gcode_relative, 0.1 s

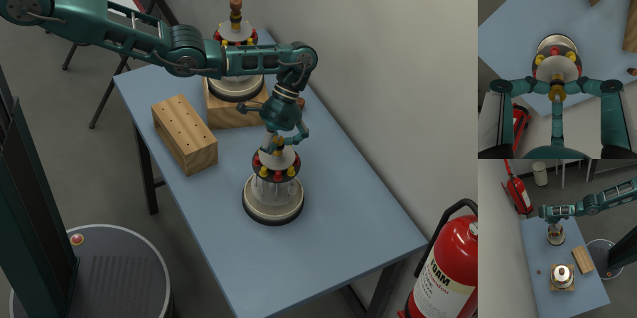R 578 44 245, 0 0 -100, 53 85 1, 24, tips 0 -21 136, 17 10 136, -17 10 136. Base. Camera 505 -996 1503, -1 62 -79, 100 4 1

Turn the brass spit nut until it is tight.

G91 G1 X0.6 Y0.8 Z-0.4 A0.1 B-0.2 C10.8 S27.8
M100 (index) 1.8 0.4 -0.5
